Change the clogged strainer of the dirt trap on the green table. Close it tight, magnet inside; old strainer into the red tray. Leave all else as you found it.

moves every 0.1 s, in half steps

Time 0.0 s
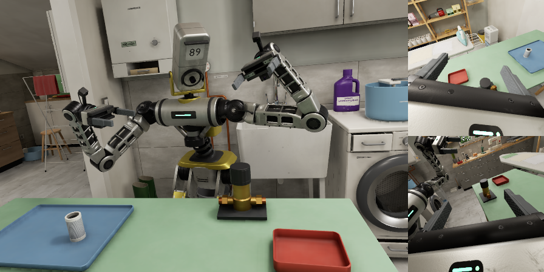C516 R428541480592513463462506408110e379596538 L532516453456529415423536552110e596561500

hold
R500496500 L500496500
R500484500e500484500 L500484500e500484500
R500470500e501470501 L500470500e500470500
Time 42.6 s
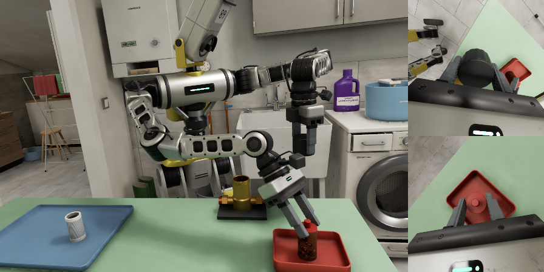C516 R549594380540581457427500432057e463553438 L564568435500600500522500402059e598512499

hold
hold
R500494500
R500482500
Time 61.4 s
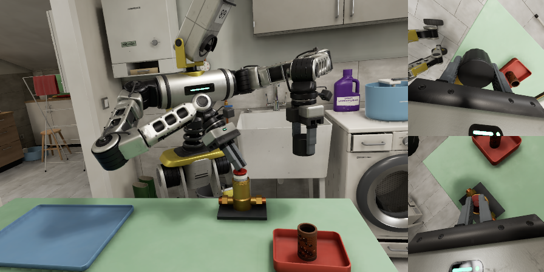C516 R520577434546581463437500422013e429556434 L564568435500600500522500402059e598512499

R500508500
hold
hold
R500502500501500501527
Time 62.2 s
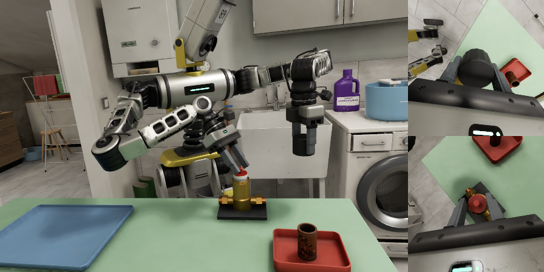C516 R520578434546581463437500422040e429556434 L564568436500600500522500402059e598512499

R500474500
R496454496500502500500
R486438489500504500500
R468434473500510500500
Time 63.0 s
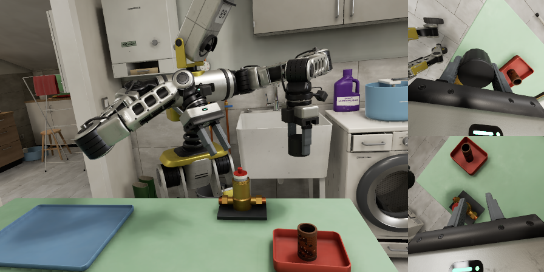C516 R503559420537582456423500436040e421546431 L559568435500600500522500402059e597512497

R417494430503530503500 L409498502
R416500431503530503500 L397498500
R415502430501528501500 L392498502
R415500430501528501500 L392502502
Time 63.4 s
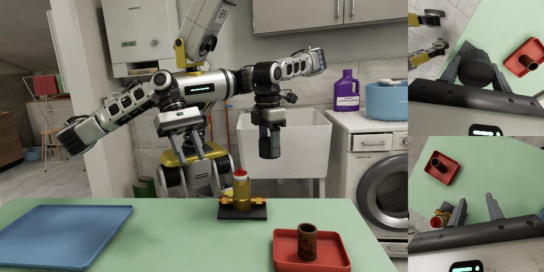C516 R485559405526583451412500453040e407544435 L537568436500600500522500402059e588510488

R416500431501528501500 L392506502
R424500440501526501500 L407512502
R441502454501520501500 L431518501
R465500470500512500500 L460516500
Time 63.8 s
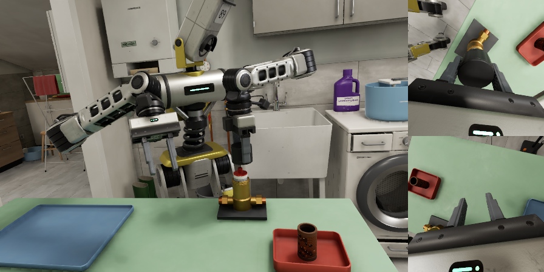C516 R471559393517584448405500469040e399542439 L519571436500600501522501402059e577511480

R486500486500506500500 L484508498
hold
hold
L501514501
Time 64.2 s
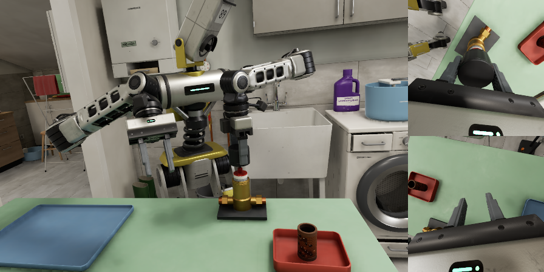C516 R470559392516584448405500470040e398542440 L518571435500600500522500402059e576511479

L501530501
L501542501
L500542500
L500534500499498501500
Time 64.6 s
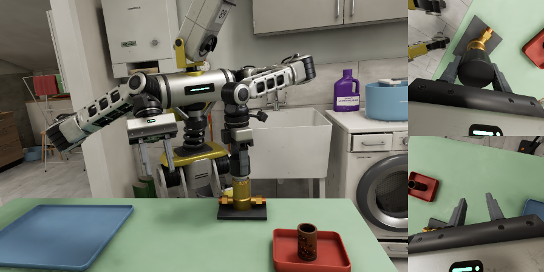C516 R470559392516584448405500470040e398542439 L519580436500600501522500402059e576515478

L500526500e499504499
L500518500e499502499
L500512500
L500506500
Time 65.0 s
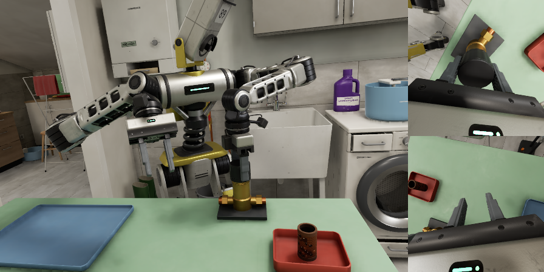C516 R470559392517584448405500470040e398542440 L519583436500600500523500403059e576516478

L500504500
hold
hold
L500500500500522500500
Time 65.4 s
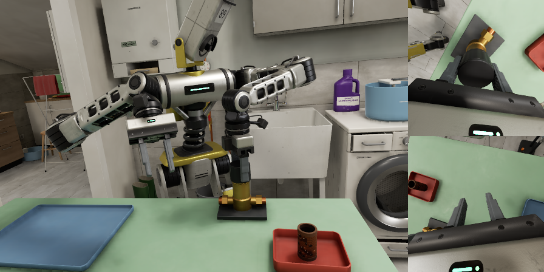C516 R470559392517584448405500470040e398542440 L519584436500600500521500402059e576517478

L500502500500548500500
L500502500500574500500
L500502500500594500500
L500502500500604500500
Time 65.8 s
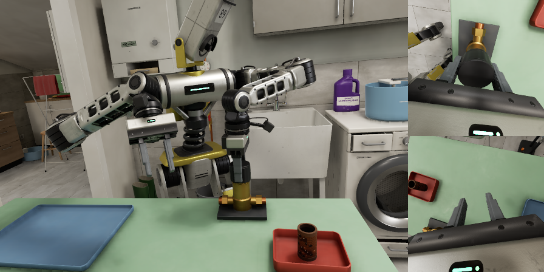C516 R470559392517584448405500470040e398542440 L519584436500600500464500407059e576518478

L500502500500606500500
L500502500499606501500
L500502500499606501500
L500502500499606501500
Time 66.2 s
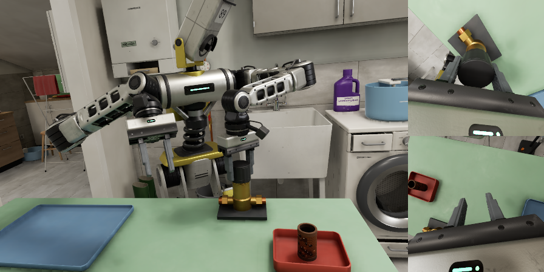C516 R470559392516584448405500470040e398542440 L519584436500600500409500459059e576519478

L500502500499606501500
L500502500500606503500
L500502500500608503500
L500502500500608503500
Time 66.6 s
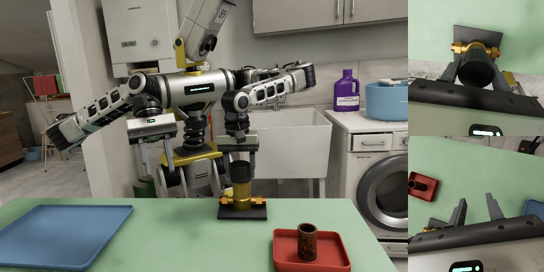C516 R470559392517584448405500470040e398542440 L519584435500600500406500535059e576521478

R500500500 L500502500500606503500
L500502500500606503500
L500502500501606501500
L500502500501606501500e500502500
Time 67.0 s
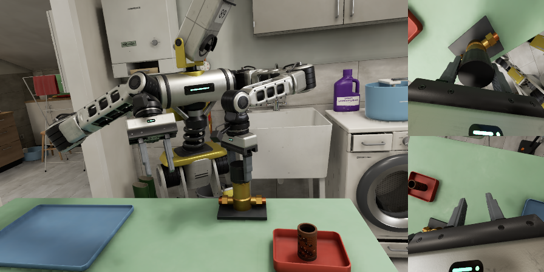C516 R470559392517584448405500470040e398542440 L519584435500600500458501591059e576522478

L500502500501606501500
L500502500501606501500
R500500500 L500502500501606501500
L500500500501606501500
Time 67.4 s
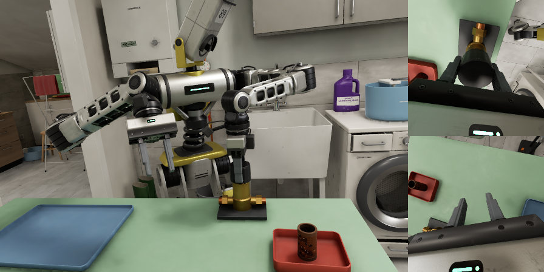C516 R470559392517584448405500470040e398542440 L519584435500600499533501594059e577522478

L500500500501606501500
L500500500501606501500
L500500500501606501500
L500500500501606501500
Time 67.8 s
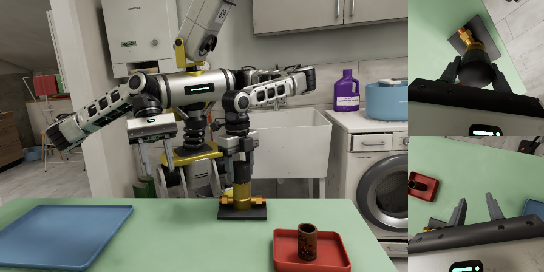C516 R470559392516584448405500470040e398542440 L519584436500600499590500544059e577523478

L500500500501608501500
L500500500501608501500
L500500500501606501500
L500500500501606501500e500498500
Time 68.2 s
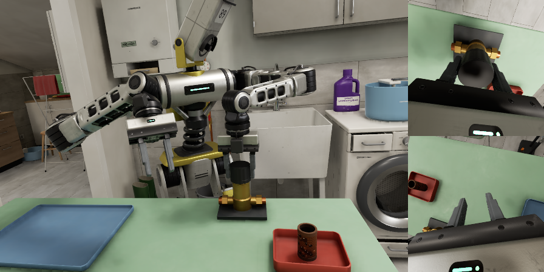C516 R470559392517584448405500470040e398542440 L519584436500600500595500468059e577524478

L500500500501598501500
L500500500503562500500
L500500500503524500500
hold
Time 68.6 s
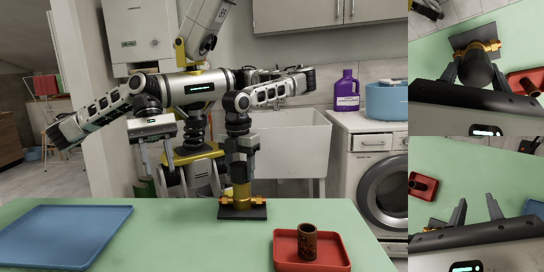C516 R470559393517584448405500470040e398542440 L519584436500600500576500435059e577524478

hold
L500500500500500500510
hold
hold
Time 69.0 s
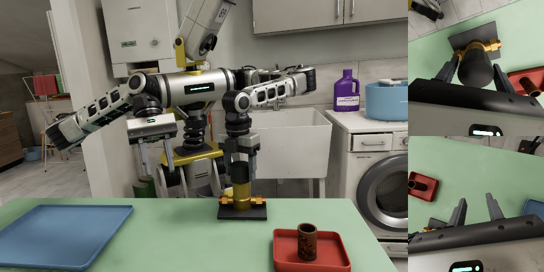C516 R470559392516584448405500470040e398541440 L519584435500600500576500435069e577524478

hold
L500500500501492499500
L500500500501454499500
L500500500500412500500
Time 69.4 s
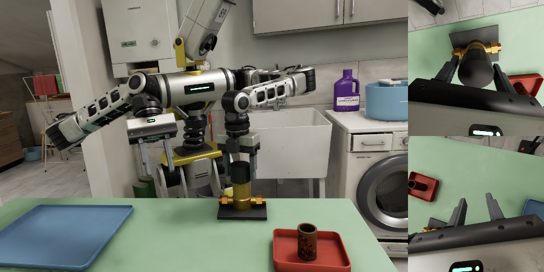C516 R470559392516584448405500470040e398541440 L518584435500600500589500454069e577524478

L500500500500392500500
L500500500500388500500
L500500500500386500500
L500500500500386500500e501494501
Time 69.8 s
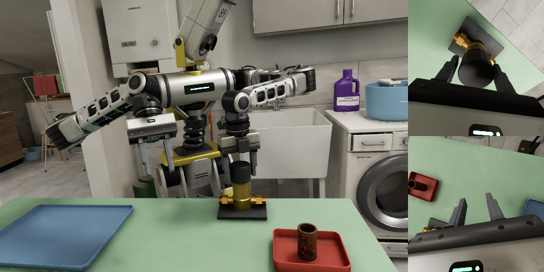C516 R470559392516584448405500470040e398541440 L519584435500600500594500534069e577524478

L500500500500386500500
L500500500500386500500
L501500501500386500500
L501500501500386500500
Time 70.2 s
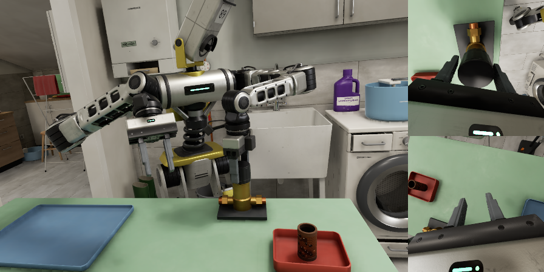C516 R470559392516584448405500470040e398542440 L519584436500600500538500592069e577523478

L500500500503386500500
L500500500503386500500e496490499
Re500498500 L500502500500388500500
L500500500499388499500
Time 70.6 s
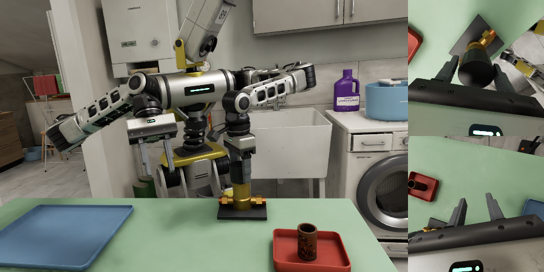C516 R470559392517584448405500470040e398542439 L519584435499600500458500591069e576521478

L500500500500386500500
L500500500500386500500
L500500500501386499500
L500500500501386499500
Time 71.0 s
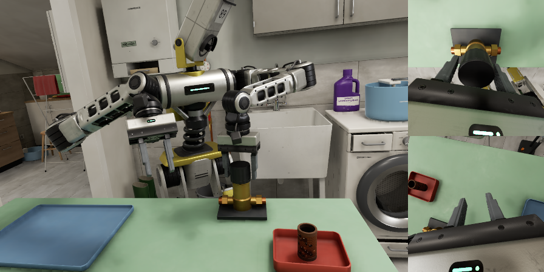C516 R470559392517584448405500470040e398542440 L519584436500600501404499529069e576520478

L500500500500386500500
L500500500500386500500
L500500500501388499500
L500500500501394499500
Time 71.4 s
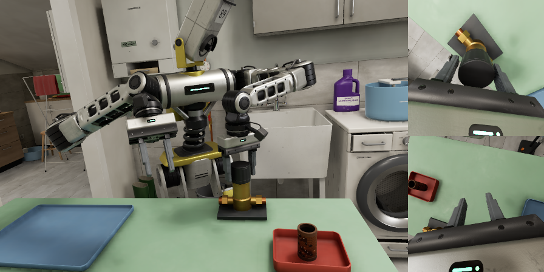C516 R470559392516584448405500470040e398542440 L519584436500600501414500450069e576519478

L500500500500432500500
L500500500500474500500
hold
L500500500500502500480
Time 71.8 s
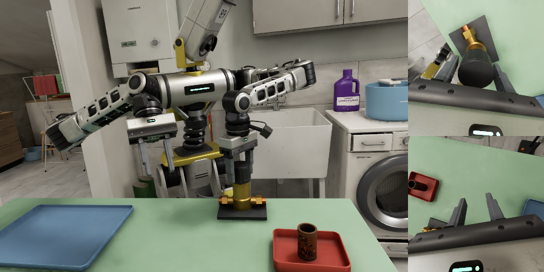C516 R470559392516584448405500470040e398542440 L519584436500600500426500433068e576519478

hold
hold
L500500500500500500500
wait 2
L500500500500546500500
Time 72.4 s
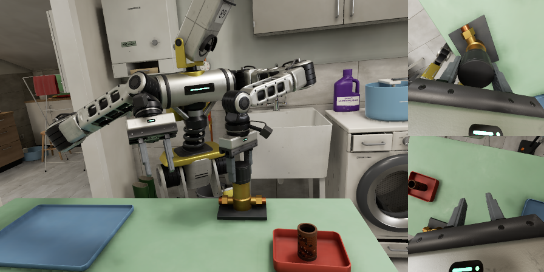C516 R470559392517584448405500470040e398542440 L519584435499600500423500436059e576519478

L500500500500592500500
L500500500499612501500
L500500500499614501500
L500500500499614501500
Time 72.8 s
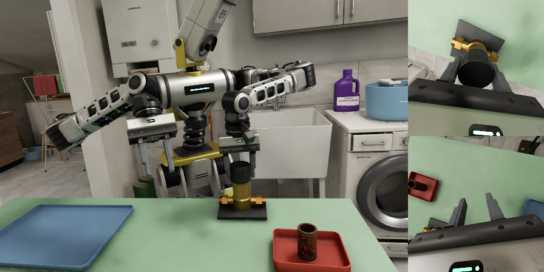C516 R470559392517584448405500470040e398542440 L519584435500600501401500511059e576520478

L500500500499614501500
L500500500499614501500
L500500500500614503500
L500500500500614503500
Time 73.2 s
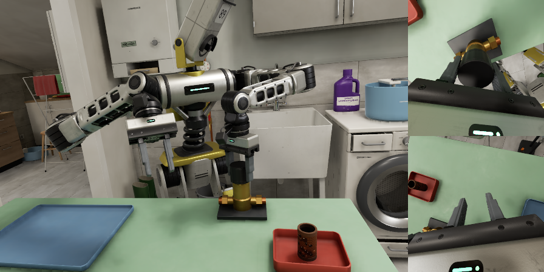C516 R470559392517584448405500470040e398542440 L518585435501600500442500581059e576522478

L500500500500614503500
L500500500500614503500
L500500500500614503500
L500500500500614503500
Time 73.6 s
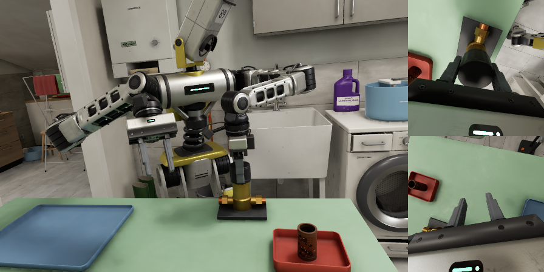C516 R470559392517584448405500470040e398542440 L518585436501600500521500598059e576523478

L500500500503614503500
L500500500503614503500
L500500500503614503500e500500500
L500500500501614501500
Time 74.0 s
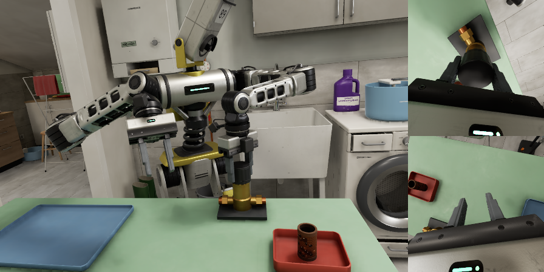C516 R470559392517584448405500470040e398542440 L518585436500600500587500550059e577523478

L500500500501614501500
L500500500501614501500
L500500500501614501500
L500500500501614501500
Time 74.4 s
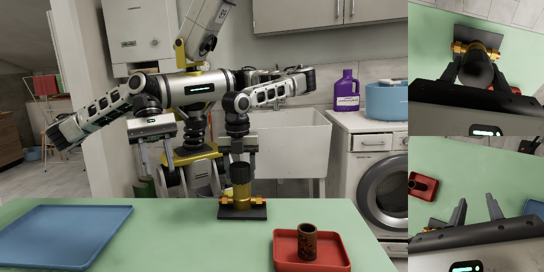C516 R470559392516584448405500470040e398542440 L519585436500600500595500470059e577524478

L500500500501606501500
L500500500501568501500
hold
hold
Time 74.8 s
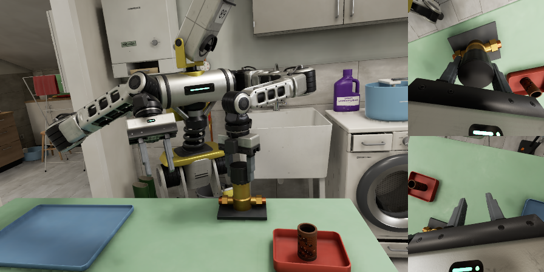C516 R470559392517584448405500470040e398542440 L519585436500600500576500435059e577524478

hold
L500500500501500501510
hold
hold
hold
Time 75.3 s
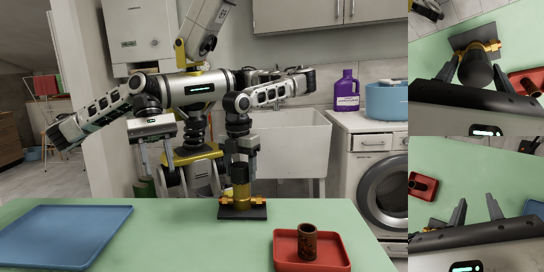C516 R470559392517584448405500470040e398542440 L519585436499600500576500435069e577524478

L500500500501476499500
L500500500501432499500
L500500500500398500500
L500500500500386500500e501488501
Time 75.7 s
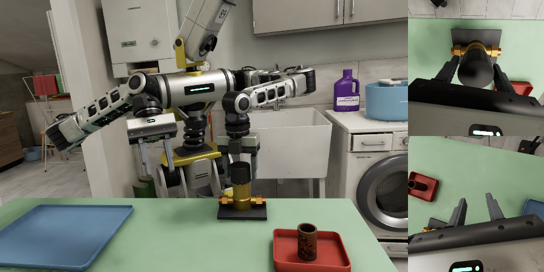C516 R470559392517584448405500470040e398542440 L519585436500600500596500472069e577524478

L500500500500386500500
L500498500501386499500
L500500500501386499500
L500500500500386500500
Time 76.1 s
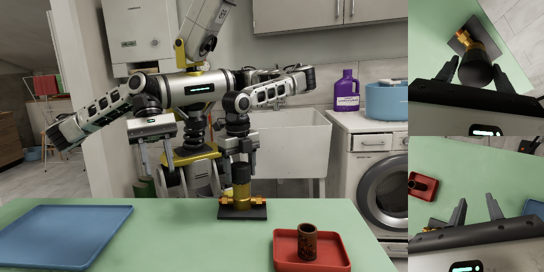C516 R470559392516584448405500470040e398542440 L519585435500600501585500552069e576523478

L500500500500386500500
L500500500500388500500
L500500500501388499500
L500500500501386499500
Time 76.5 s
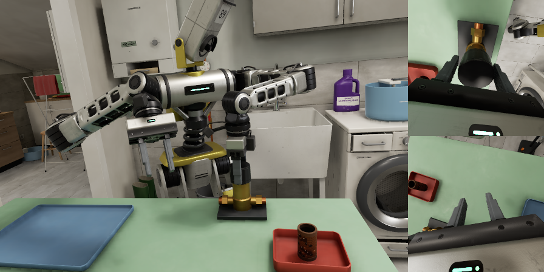C516 R470559392516584448405500470040e398542440 L519585436500600501519500598069e577522478

L500500500500386500500
L500500500500386500500
L500500500500386500500
L500500500501386499500
